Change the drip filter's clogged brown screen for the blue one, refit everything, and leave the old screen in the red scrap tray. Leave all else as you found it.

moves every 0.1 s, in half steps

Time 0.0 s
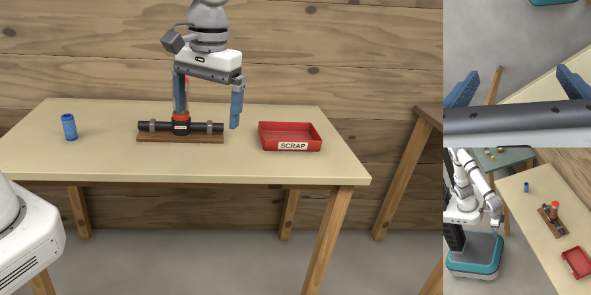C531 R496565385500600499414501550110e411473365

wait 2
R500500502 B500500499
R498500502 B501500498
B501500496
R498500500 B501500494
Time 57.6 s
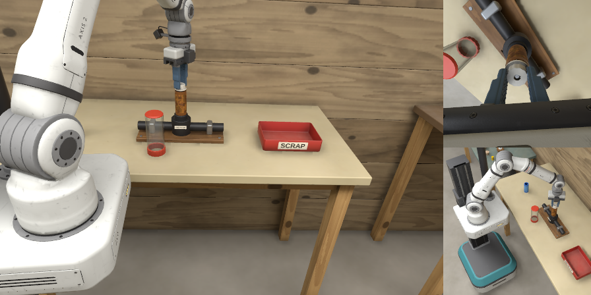C531 R470591497500600500537500593027e443487421

R502498500502384500500
R502498500502384500500
R502498500502382500500
R502498500502382500500
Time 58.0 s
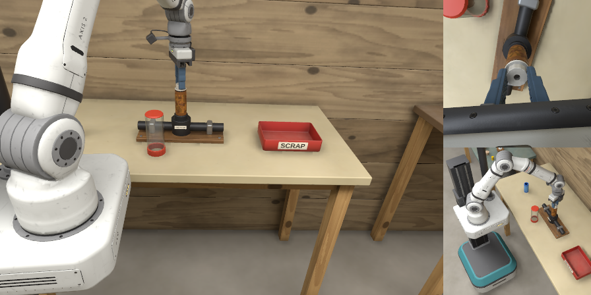C531 R470591497500600500454500589027e443487421

R502498500502384500500
R502498500502384500500
R502498502502382500500
R502498502502382500500
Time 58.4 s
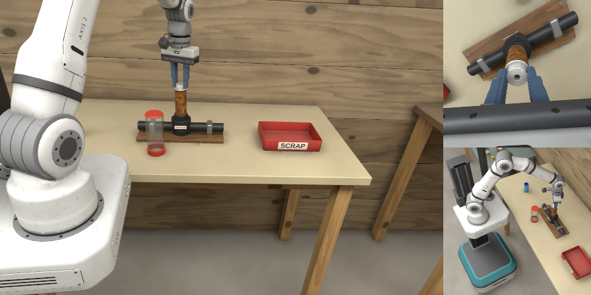C531 R470591497500600499403501523027e443487421

R502498502502382500500
R500498502502384502500
R500498502502384502500
R500498502502382502500
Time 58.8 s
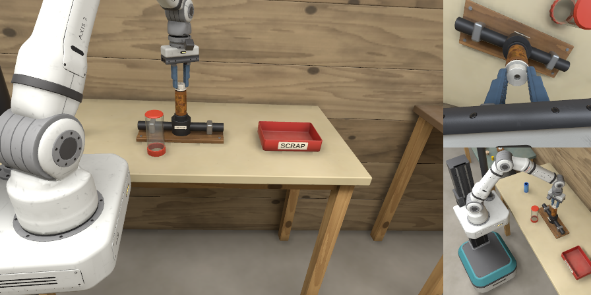C531 R471591497501600500419500441027e443487421

R500498502502382502500
R500498502502384502500
R500498500500384502500
R500500500502382500500
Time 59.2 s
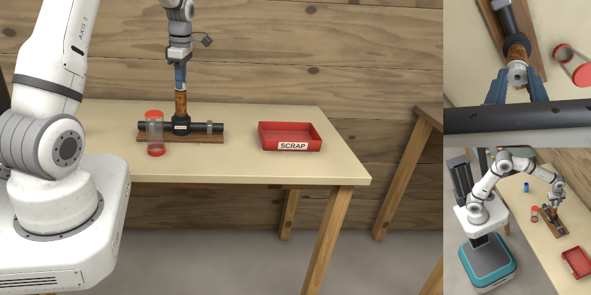C531 R471591497500600500491500400027e443487421

R500500500502390500500
R500494500500430500500
R500490500500474500500
R500492500
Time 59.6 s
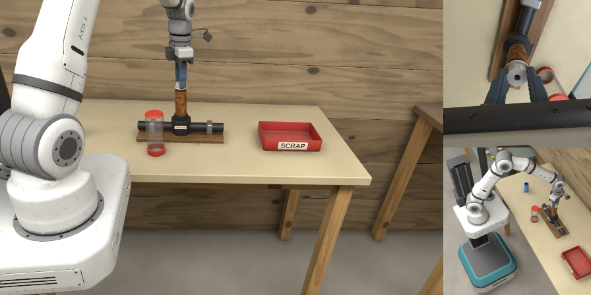C531 R471590497500600500543500410027e443486420

hold
R500498500
hold
hold
hold
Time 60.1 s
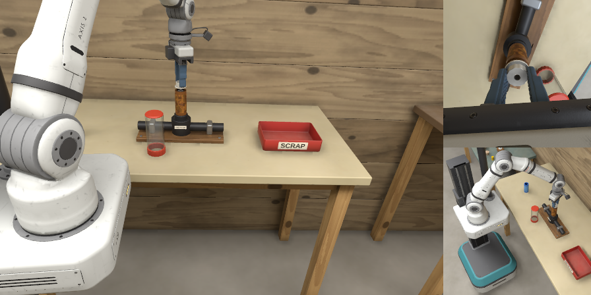C531 R471590497500600500543500410027e443486420

R500480500
R501460496
R509450485500502500500
R519458471500506500500
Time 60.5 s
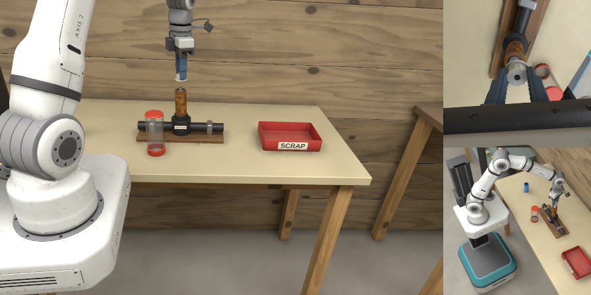C531 R472582495500600500542500409027e442484417

R535490447500512500500
R549524427500516500500
R554554422500518500500
R551574426498518500500
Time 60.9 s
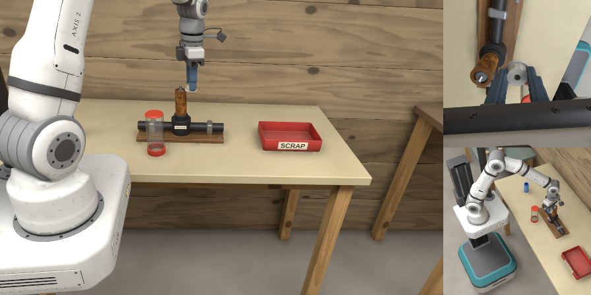C531 R482588481499600500531501405027e445481410

R544590434498516498500
R540598442500514498500
R535604449500514500500
R529606458500512500500
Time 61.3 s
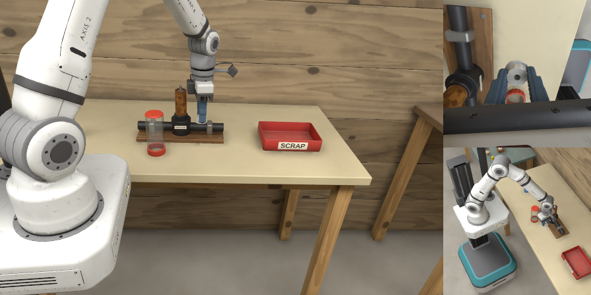C531 R490610469499600500520500402027e453484412

R521610471498508498500
R514608480500506498500
R506588489
R503566494
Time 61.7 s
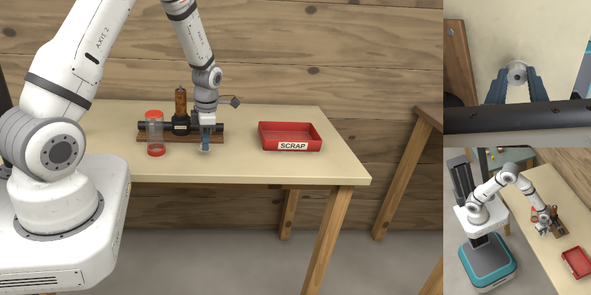C531 R493630465500600500517500401027e462493421

R500544498
R500530500
R500514500
hold
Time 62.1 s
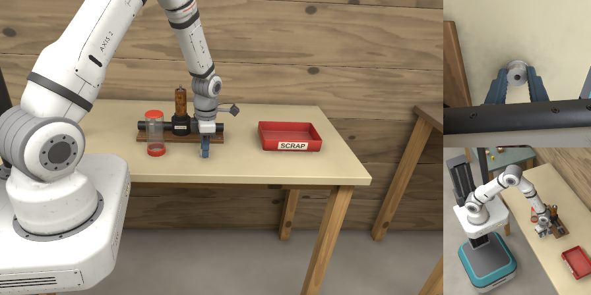C531 R493635465500600501517501401027e464497424

hold
R500506500500500500512
hold
hold
hold
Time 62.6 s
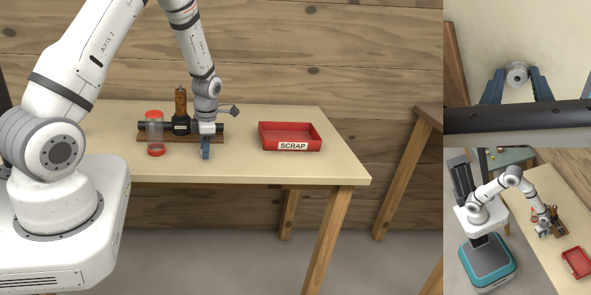C531 R493636465500600500517500401039e465498425

hold
hold
R500482500500500500519
R500454500
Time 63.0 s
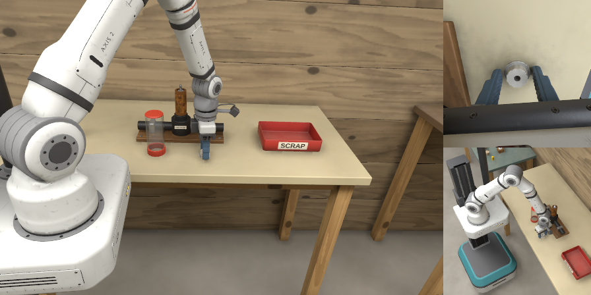C531 R493635465500600500517500401048e464497424

R497424504
R495400507500498500500
R489386514500496500500
R484382520500494500500
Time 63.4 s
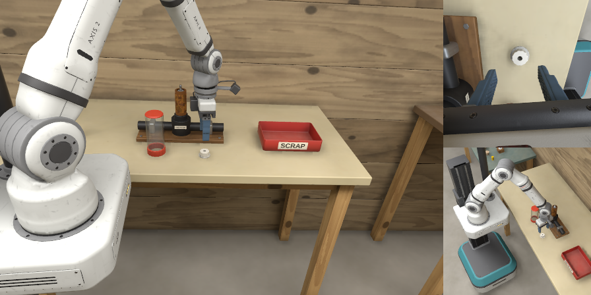C531 R492615467500600501518501402058e456487414

R477384530498490502500
R471390542498488502500
R462400554500486500500
R454412567500484500500
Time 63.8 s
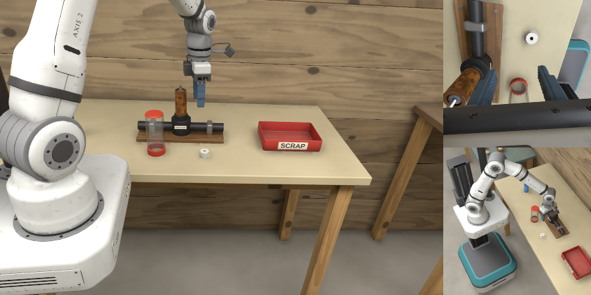C531 R486592475500600500526500404058e447481408

R446434578500482500500
R440460589500480502500
R445496582500480502500
R459532564500486500500
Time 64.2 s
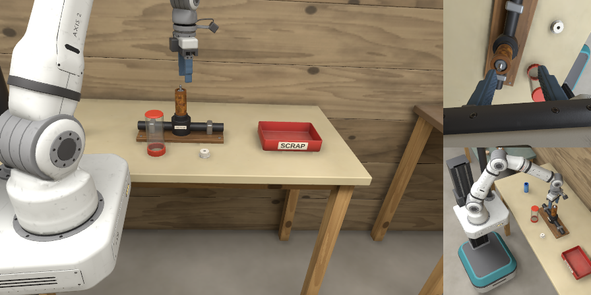C531 R475582491500600500538500407058e443483414

R476558536502492500500
R491570517
R497570504
R500562500
